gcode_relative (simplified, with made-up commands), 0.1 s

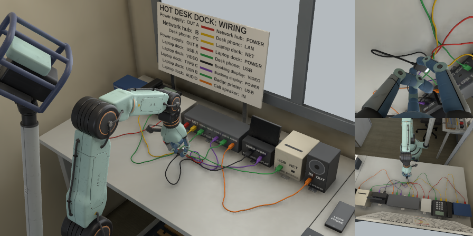R 449 35 77, 12 0 -99, 99 -3 12, 25, tips 0 28 102, 16 6 149, -15 6 149. Base. Camera -504 -883 1179, 59 56 -58, 65 -76 -7

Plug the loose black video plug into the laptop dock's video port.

G91 G1 X5.9 Y-2.1 Z1.8 A0.0 B0.0 C0.0 S9.6
